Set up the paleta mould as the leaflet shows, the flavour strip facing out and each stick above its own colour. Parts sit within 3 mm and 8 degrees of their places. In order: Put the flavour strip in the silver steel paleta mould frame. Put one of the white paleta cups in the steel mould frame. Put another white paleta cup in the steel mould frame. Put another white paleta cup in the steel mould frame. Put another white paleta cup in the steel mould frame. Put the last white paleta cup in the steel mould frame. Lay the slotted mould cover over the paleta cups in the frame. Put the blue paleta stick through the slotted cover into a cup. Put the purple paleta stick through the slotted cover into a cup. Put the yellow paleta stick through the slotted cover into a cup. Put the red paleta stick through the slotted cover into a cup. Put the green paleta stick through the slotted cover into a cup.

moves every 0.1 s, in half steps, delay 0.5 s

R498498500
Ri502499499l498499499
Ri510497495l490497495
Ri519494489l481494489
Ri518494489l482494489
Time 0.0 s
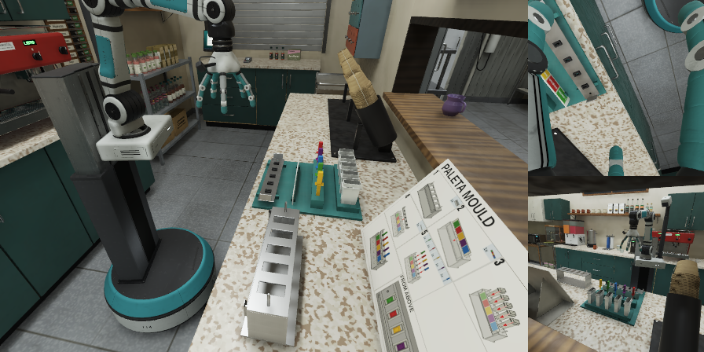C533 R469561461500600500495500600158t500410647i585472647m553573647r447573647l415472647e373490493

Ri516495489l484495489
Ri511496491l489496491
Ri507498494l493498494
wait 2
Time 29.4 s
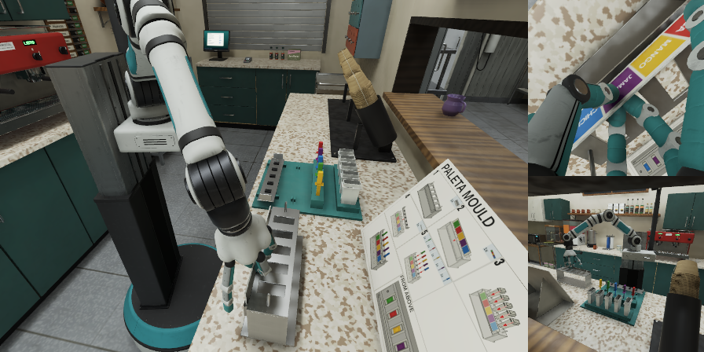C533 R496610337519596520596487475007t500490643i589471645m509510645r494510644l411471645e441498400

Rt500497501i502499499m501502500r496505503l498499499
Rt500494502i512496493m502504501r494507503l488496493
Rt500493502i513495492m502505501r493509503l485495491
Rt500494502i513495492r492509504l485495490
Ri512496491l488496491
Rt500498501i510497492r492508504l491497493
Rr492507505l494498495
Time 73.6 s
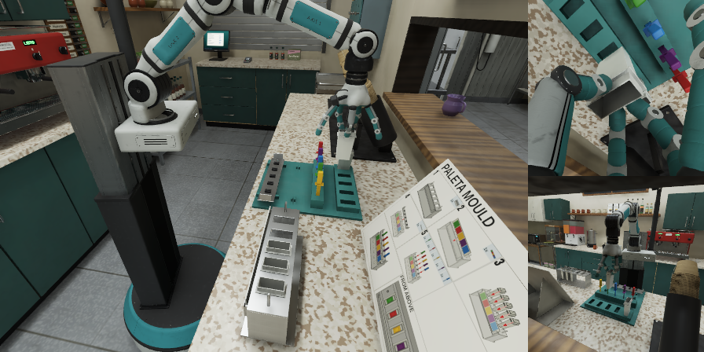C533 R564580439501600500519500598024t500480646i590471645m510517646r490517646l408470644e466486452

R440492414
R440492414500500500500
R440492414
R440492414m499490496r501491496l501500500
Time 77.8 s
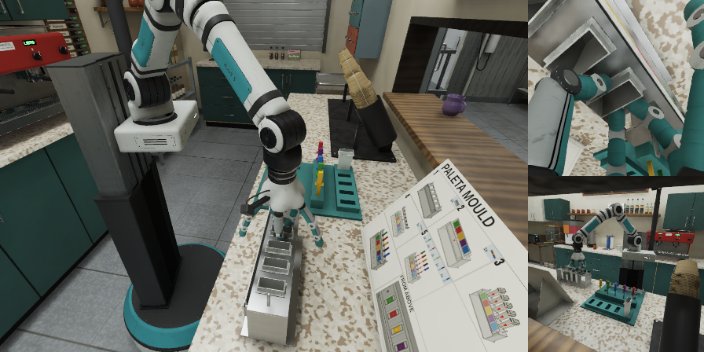C533 R511610363503600502519497598024t500480646i590471645m511516646r489516647l411471645e450487419

Rt500499500m500501500
Rm501501500r499501500
Rt500499500r499501500
Rt500498500m502501500r499502500
Rt500497500m502502500r499502500
Rt500497500
Rr499501500
Rt500498500
hold
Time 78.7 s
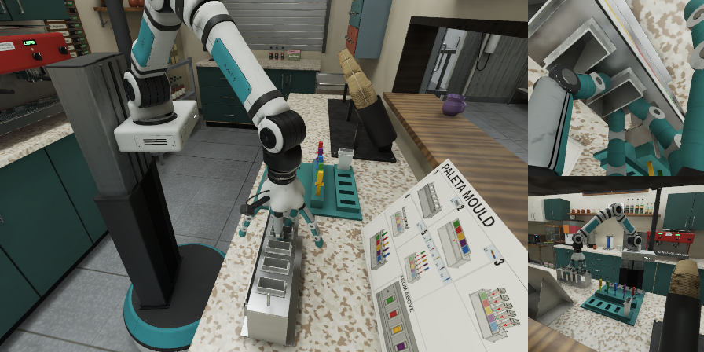C533 R511610363503600502519498598028t500478646i590471645m512517646r488518647l411471645e450487419

hold
Rt500499501
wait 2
R498478502t500497501m501501500r499501500
R499456506
R512442526t500499500i510497495m501502500r498502500l489497494
R528444550i516495491r499501500l484495491
R540464572i513496492m501501500l484495490
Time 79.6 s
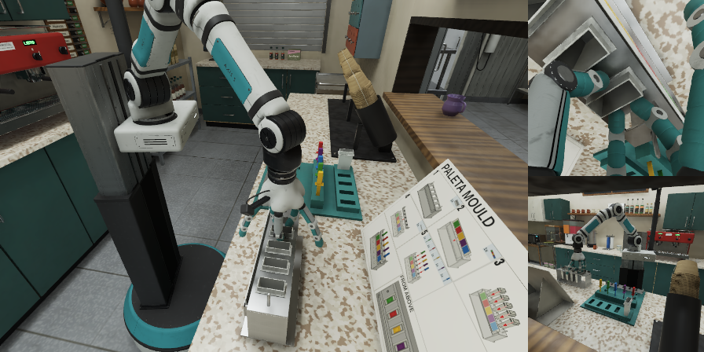C533 R511610363503600502519498598032t500476646i590471645m513519646r487519647l411471645e450487419

R548486586i512496491l488496491
R552496588i509497492l493497494
R552496588500500500500l494498495
R552496588i504499496
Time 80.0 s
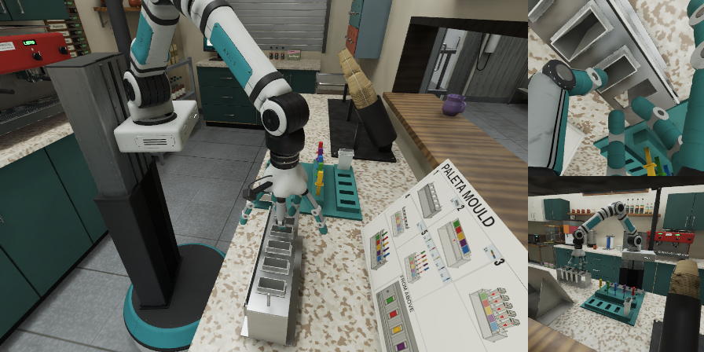C533 R515599368503600502519498598036t500473647i598468640m514521646r485521647l402468640e448482424

R552496588500500500500
R552496588l499500499
R552496588
R552496588500500500500
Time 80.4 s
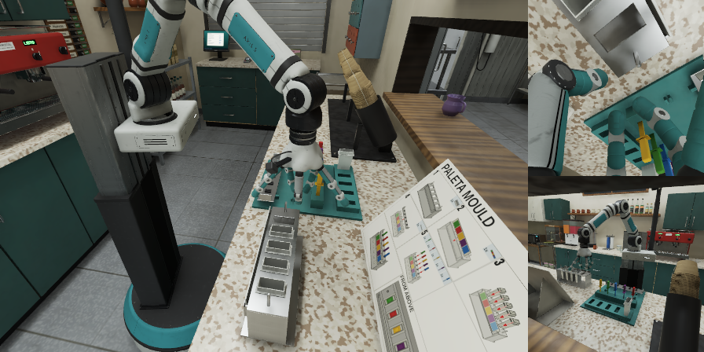C533 R526597387503600501519498598036t500474647i610464631m515521646r485521647l389464631e452480433

R552496588r499500500l498499498
R552498588i500500501
R552496586502500500500
R552496586i500499500
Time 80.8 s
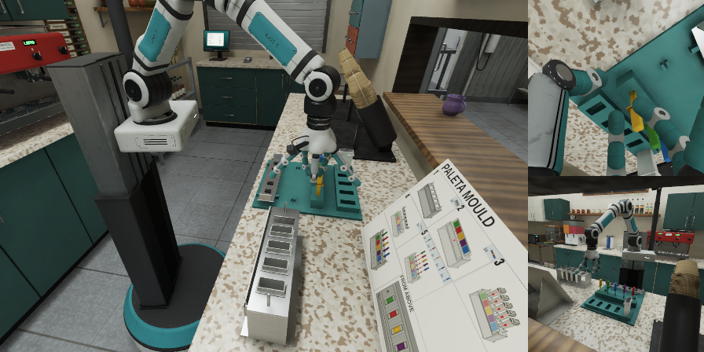C533 R538597407502600501519499598036t500474647i612464629m515521646r485521647l389464631e457481440

R552498586500500500500
R552496588
R552496588500500500500i502500498
R550496586
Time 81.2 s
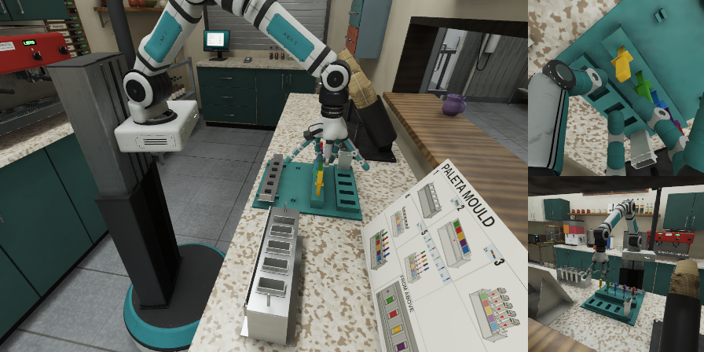C533 R551596426502600501519499598036t500474647i613464629m515521646r485521647l388463630e463484448

R552496586
R552496586i503499497
R549498582500500500500
R541508568
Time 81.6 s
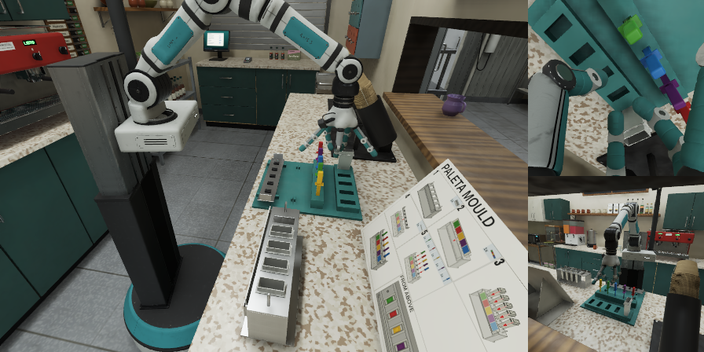C533 R563596446501600500520500598036t500474647i611464631m515521646r484521647l387463629e470490456

R529516552
R515520529
R505520509
R500512498
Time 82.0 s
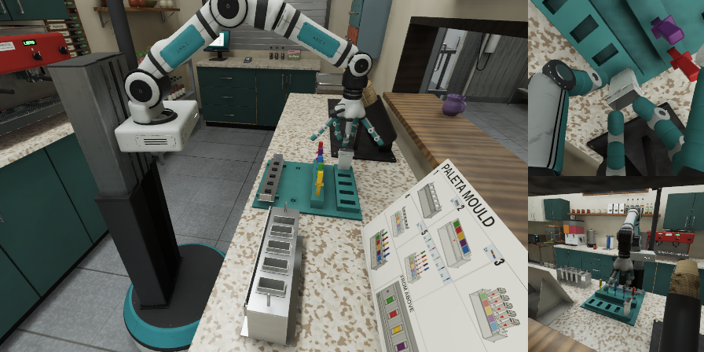C533 R575596465500600500520500598036t500474647i611464631m515521646r484521647l387463629e478499464

hold
hold
hold
hold
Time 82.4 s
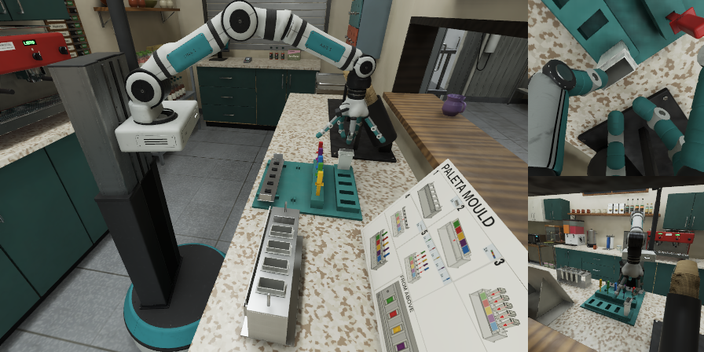C533 R579600473500600499520500598037t500474647i612464630m515521646r484521647l387463629e482505467

hold
R497498495
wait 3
R498514498
R497532495502498502500
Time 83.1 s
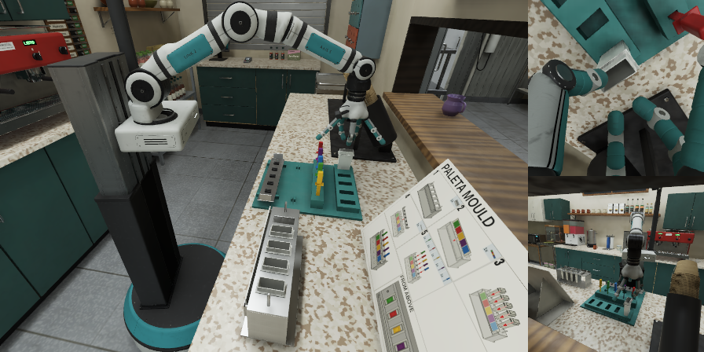C533 R579601473501600500520500598037t500474647i612464630m515521646r484521647l387463629e482506467

R497540495
R498538498500500500500
R496530497
R496520497
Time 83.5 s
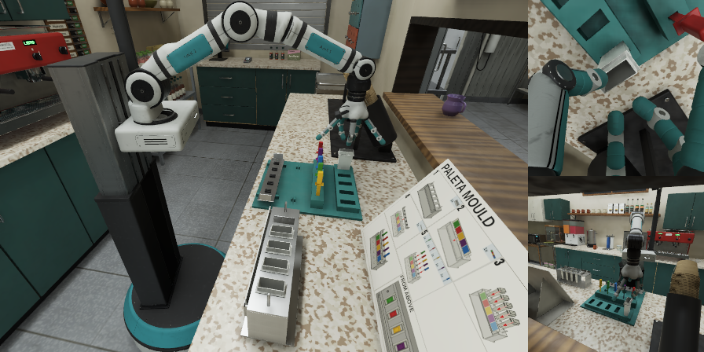C533 R579601472501600500520500598036t500474647i612464630m515521646r484521647l387463629e482506467

R498510498
R498502500
hold
Rt500502500i501500499m499499500r501499500
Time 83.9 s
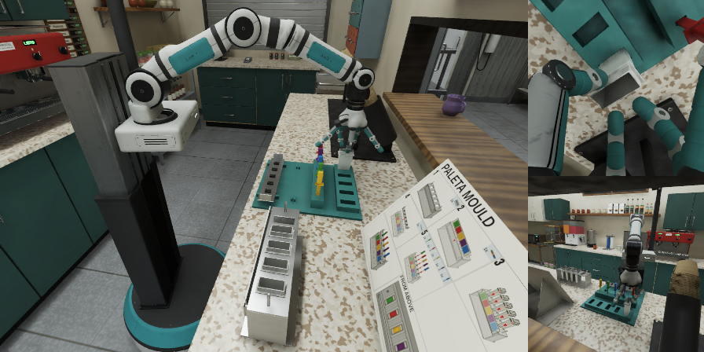C533 R579610472500600500519500598036t500474647i612464630m515521646r484521647l387463629e485510467

Rt500505500m497496500r503496500
Rt500505500
Rt500505500i502499498m497496500r503496500
Rt500505500m497496500r503496500
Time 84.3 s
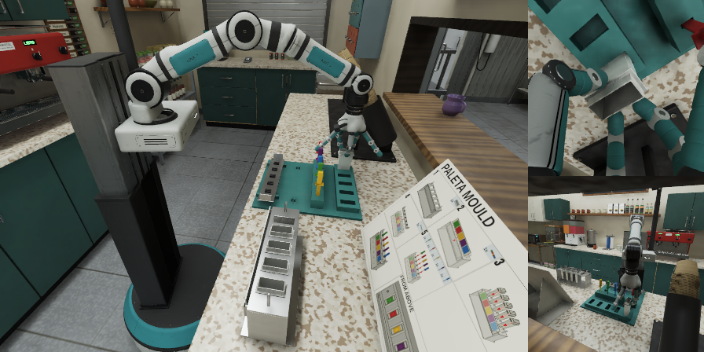C533 R579612472500600500519500598036t500474647i612464630m515521646r484521647l387463629e485511467

Rt500500499m497496500r500500499
Rt500503499m499498499r502498499
Rt500507497i499500500m498496497r503495497l501501501
Rt500511495i496501504m496494496r505493496l505502504
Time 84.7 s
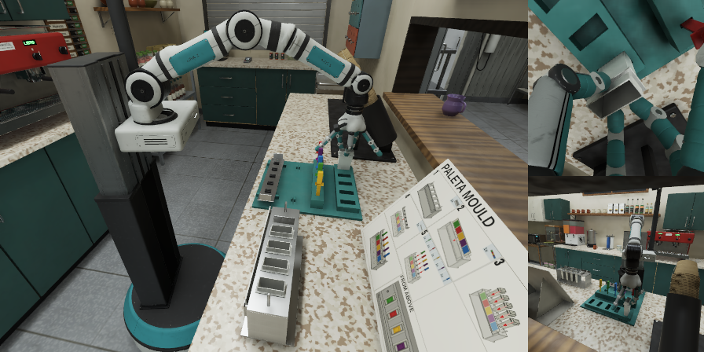C533 R579612472500600500519500598028t500478647i611464631m512518647r487518647l387463629e485511467

Rt500511494i493502506m495492495r505491495l508503507
Ri493502505l507502506
Rt500510495i494502505l504501503
Ri494502504m496491495l503501502
Ri494502504r504490495
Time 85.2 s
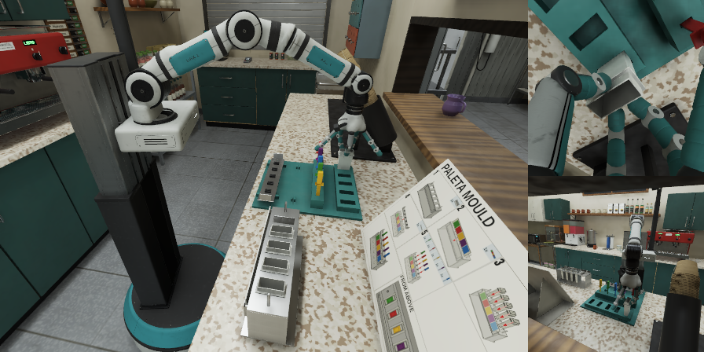C533 R579612472500600500519500598025t500480647i610464631m511517647r488517647l388464630e485511467

Rl503501502
R498494498i495502503l504501502
R498476498
R496454497i496502502m497491496l503501502
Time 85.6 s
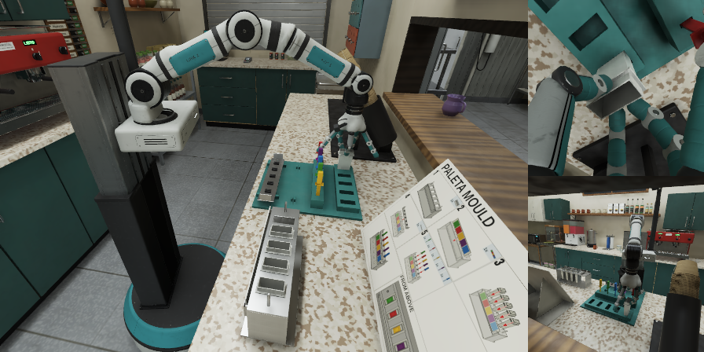C533 R579612472500600500519500598024t500481646i603466638m511517647r489517647l398467639e485511467

R495426495i497501502l504501502
R494404491i497501502m498491496
R484400477
R472410461i499500500m498490496r503489496l503501501
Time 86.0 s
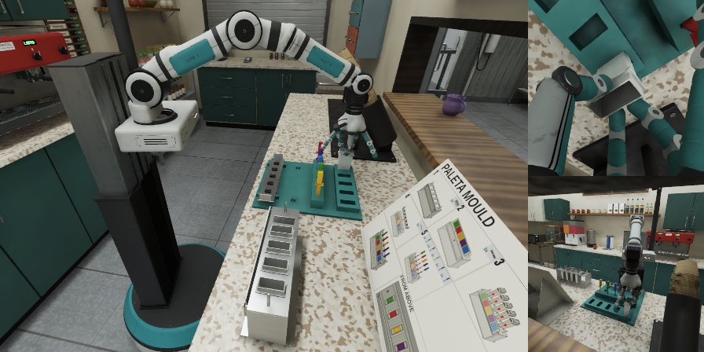C533 R579612472500600500519500598024t500480646i596469642m510517646r489517647l403468641e484510467

R460428440
R450446424r502489495l503501501
R443468417i498501500
R440484412
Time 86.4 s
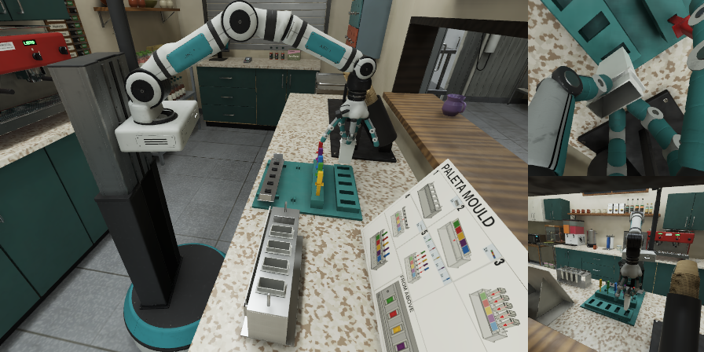C533 R578594471500600500519500598024t500480646i593470644m510517647r489517646l407470643e479501465

R440490412
R440490412
R440492412500500500500i500500501m499490496
R440492412
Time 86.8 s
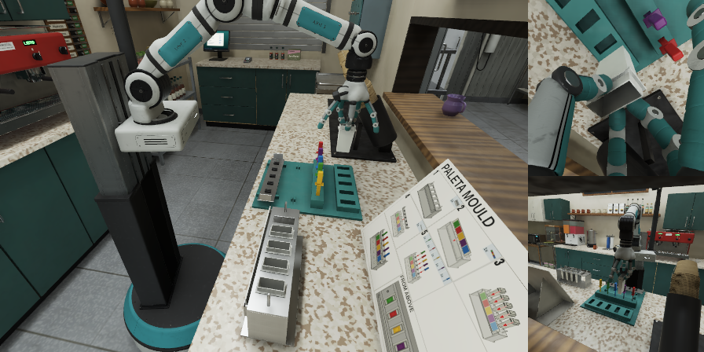C533 R569580457500600500519500598024t500480646i592470644m510517647r489517647l410471645e469489459

R438492412
R440494412
R440494412t500509496m500490496r501489495
R440492412502500500500
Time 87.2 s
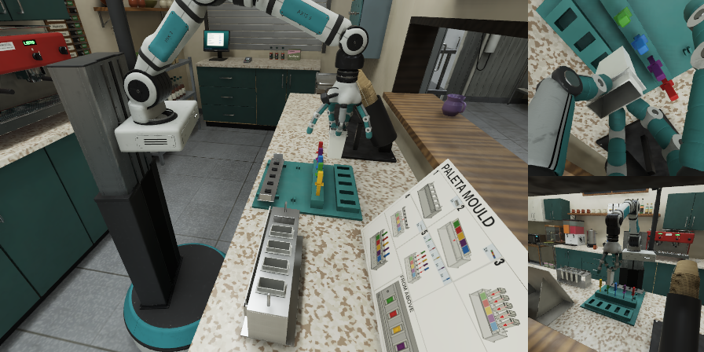C533 R556578438500600501519499598024t500480646i589471644m510517647r489517647l411471645e460481452

R440492412
R440492412
R440492414
R440492414
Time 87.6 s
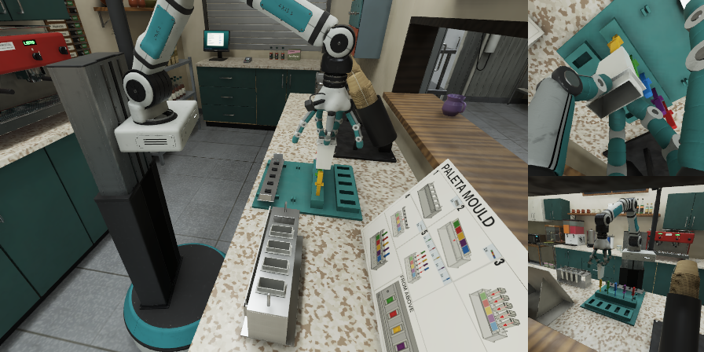C533 R543577418501600501519499598024t500480647i590471645m510516647r489517647l411471645e452476446

R440492414
R442494417t500510495r500489495
R449502430
R461512446
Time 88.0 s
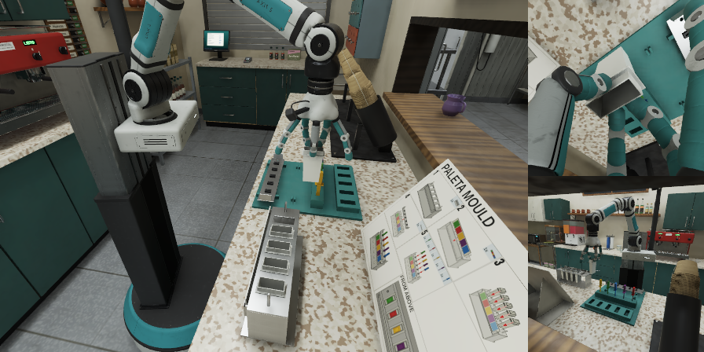C533 R530576399501600502519498598024t500480647i589471645m511516647r489516647l411471645e445474441

R477520470
R492522490
R496512499
Rm501491496r499489496
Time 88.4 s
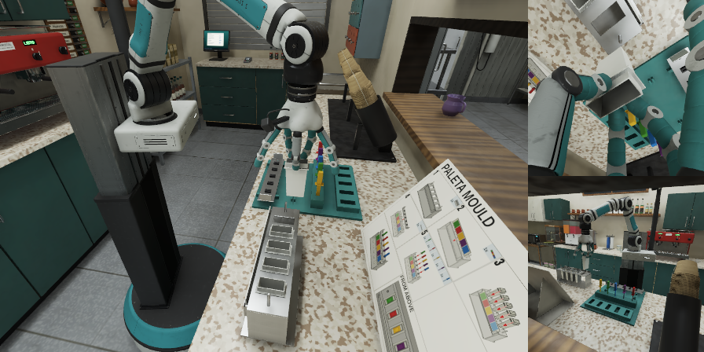C533 R517575380501600502519498598024t500479647i589471645m511516647r489516647l411471645e441474435

hold
R498498502
hold
hold
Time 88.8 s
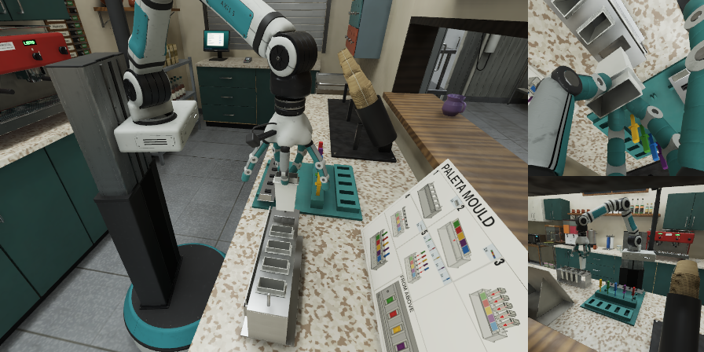C533 R513579374500600502519498598024t500479647i589471645m511516647r489516646l411471645e442475432

R498498502
R497498504
hold
hold
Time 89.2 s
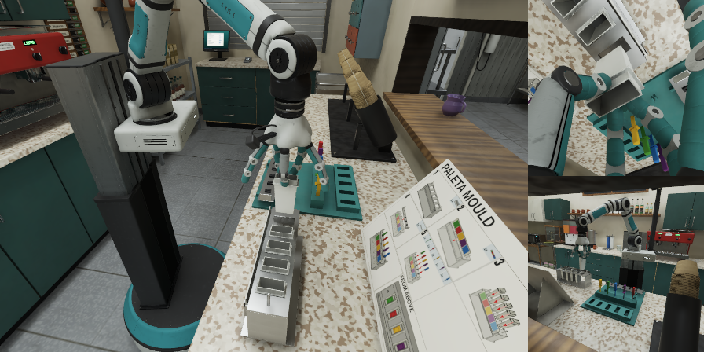C533 R513580374500600502519498598024t500479647i589471645m511516646r488515647l411471645e442475433

hold
R497514504502498500500
R497530506504496501500m502490496r501490495
R497540504502496498500
R498544502
R498550502500500500500
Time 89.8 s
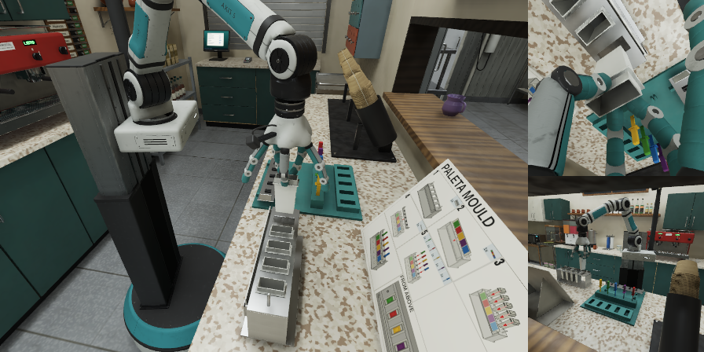C533 R513580375500600502519498598024t500479647i589471645m511516646r488515647l411471645e442475433

R498558502
R498560500
R496560499
R496552499
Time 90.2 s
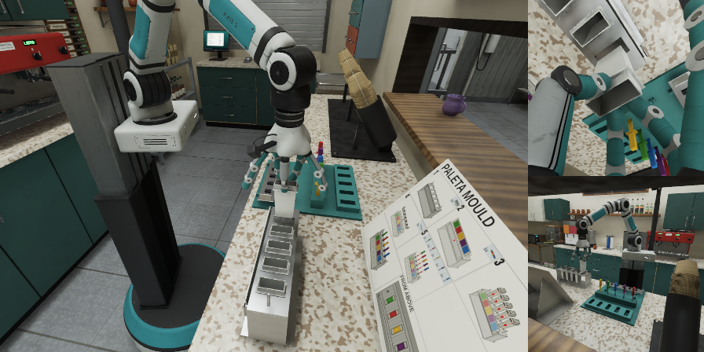C533 R513587375501600503516496599024t500479647i589471645m512515646r488515646l411471645e444477430

R498542502
R498530502
R498518502
Rm500493498
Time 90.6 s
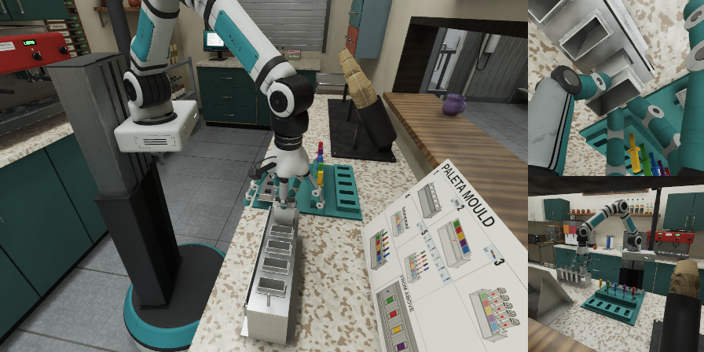C533 R513600375500600504516496599024t500479647i589471645m512515646r488515646l411471645e449481427

hold
hold
R498500502
Rt500509496m500495498r501493497
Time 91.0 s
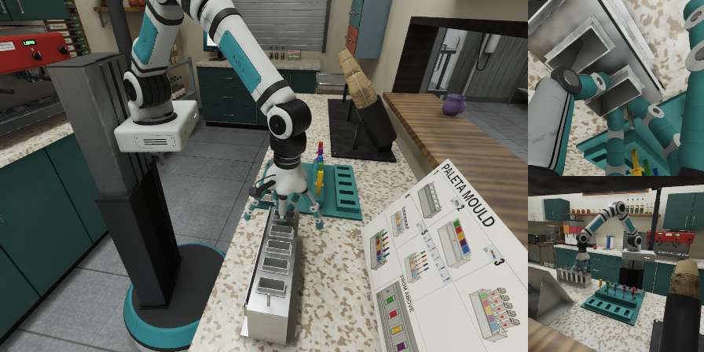C533 R513609375500600504517496599024t500479647i589471645m512514646r488515646l411471645e451484424

Rt500503499m500498499r500498499
Rt500499500m500501500r500501500
Rm501501500r499502500
hold
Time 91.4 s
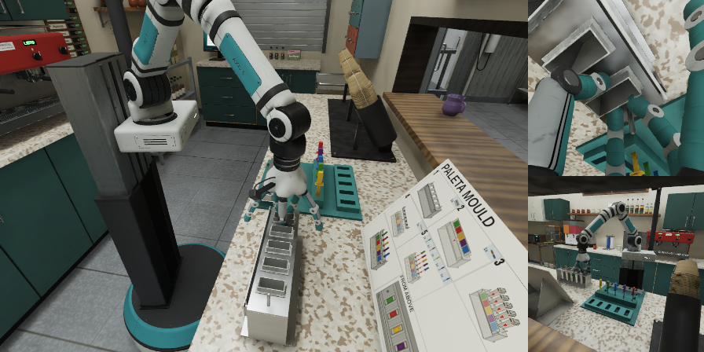C533 R513609375500600504516496599024t500479647i589471645m512514646r488515646l411471645e451484424

Rt500499499m502501500r499502500
Rt500497499m503503500r498503500
Rt500496500
hold
Rt500498501
hold
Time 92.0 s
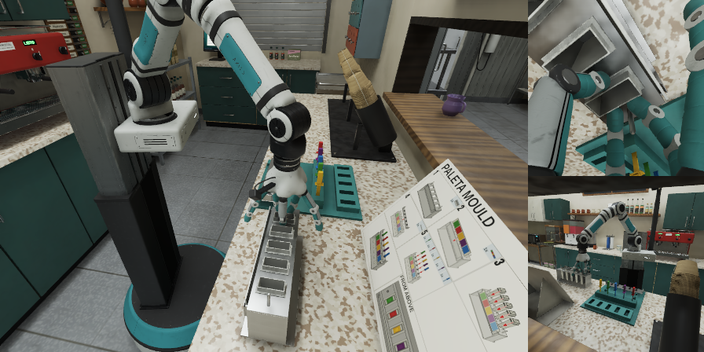C533 R513609375500600503517497599026t500477647i589471645m512515646r487516646l411471645e451484424

hold
Rm500499500
R498490500
R498474500
R498458502t500501500i510497495m500501501l490497495
R498450502i516495490m500502501r500501501l487496492
R498452502t500502499i515495489l487496492
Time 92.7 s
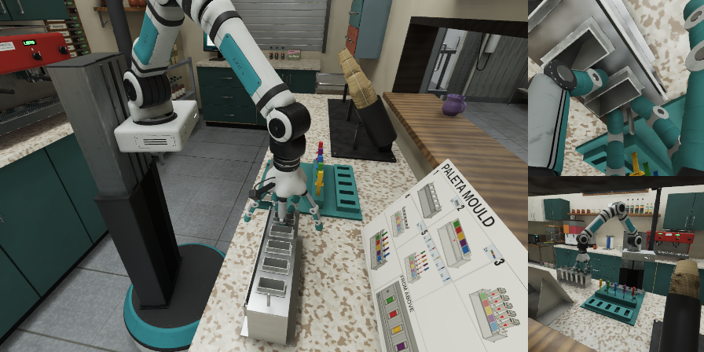C533 R513610375500600504516496599033t500474647i589471645m515518646r486519646l411471645e451484424

R498466502i511496491l488496491
R498480502i509497492l491497494
Rl493498495
Ri504498497l495498496
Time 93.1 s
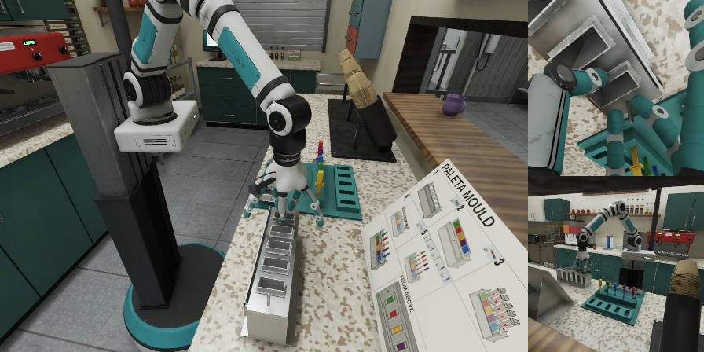C533 R513603375500600503517497599033t500474647i595469643m515518646r486519646l406469643e448481427

hold
Ri501500499
Rt500497501m502503501r498503501
Rt500481506m511516505r489515505l499500499
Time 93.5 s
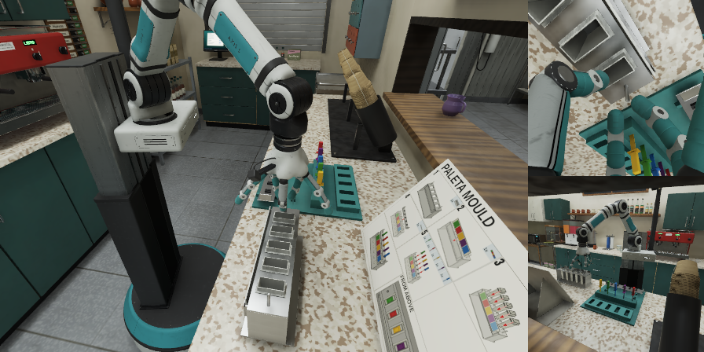C533 R513597375500600503516497599033t500475646i609465632m515519647r485520647l391464633e447480428

Rt500458506i502499498m524534505r476533505
Rt500445500i502499498m528540501r471541501
Rt500456494m527539495r472539495
Rt500475494i504499496
